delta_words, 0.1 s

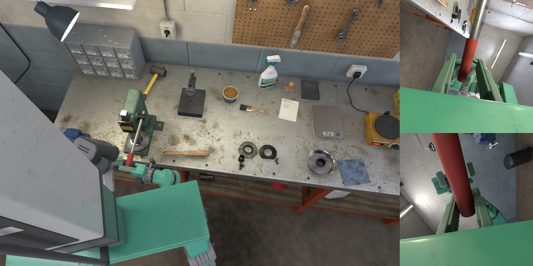R -385 1264 445, -96 14 24, 12 99 -10, 26. L -379 1261 486, 96 24 11, 23 -97 4, 40. Base. Camera 1553, -1 90 45, 100 2 0

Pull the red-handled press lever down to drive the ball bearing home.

R down 5 tipaway 0 close 26 L right 3 away 1 tipright 1 B500500500
